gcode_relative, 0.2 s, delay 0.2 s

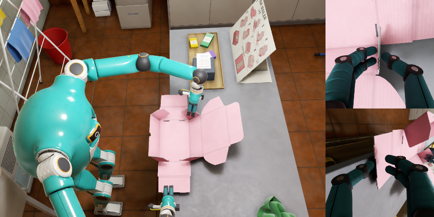R 495 -259 54, -1 71 -70, 0 70 71, 20, tips 0 -19 146, 12 18 147, -12 18 146. L 606 158 68, -16 -19 -97, 17 96 -21, 8, tips 0 12 146, 12 -13 147, -12 -13 147. Base. Camera 570 -673 1386, -7 54 -84, 100 2 -7

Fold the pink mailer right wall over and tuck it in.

T2 G91 G1 X-0.1 Y-0.1 Z-0.5 A0.0 B0.0 C0.0 S0.0
T2 M100 (index) 0.0 1.9 0.0
T2 M100 (middle) 0.0 1.4 0.0
